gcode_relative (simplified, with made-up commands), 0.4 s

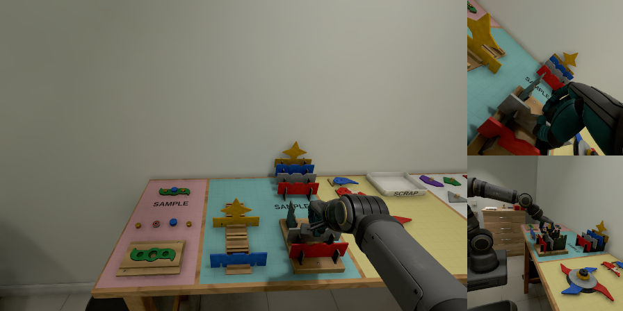R 398 -66 96, 11 1 -99, 99 -12 10, 2, tips 15 29 90, 15 50 92, 6 36 59. Base. Camera 29 155 529, 87 -4 -50, -4 -100 0

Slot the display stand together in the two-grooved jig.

G91 G1 X-18.1 Y89.8 Z-6.9 A-0.5 B0.4 C0.5 S1.7
M100 (middle) -0.4 0.0 1.0
